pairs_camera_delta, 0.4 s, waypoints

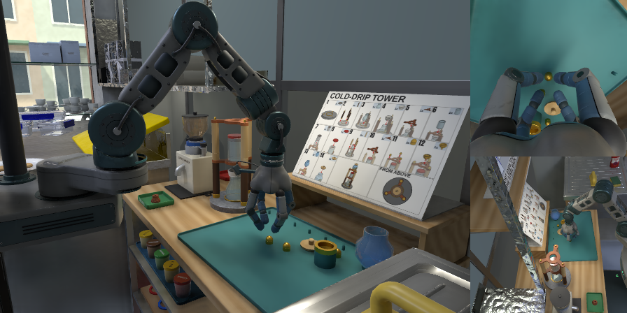R 92 174 873, 0 97 23, 92 -8 38, 35, tips 0 -27 157, 27 0 158, 0 27 158, -27 0 157. Base. Camera 1192, 0 -97 -23

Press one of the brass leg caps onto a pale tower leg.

position x=+0 y=+9 z=+2 rotation rx=+0.0 ry=+0.1 rz=-0.4 grip=+1 thumb thumb_x=+0 thumb_y=+0 thumb_z=+0 index index_x=+1 index_y=+0 index_z=+0 middle middle_x=+0 middle_y=+0 middle_z=+0 ring ring_x=-1 ring_y=+0 ring_z=+0 | base forward=+0 left=+0 turn_left=+0.0
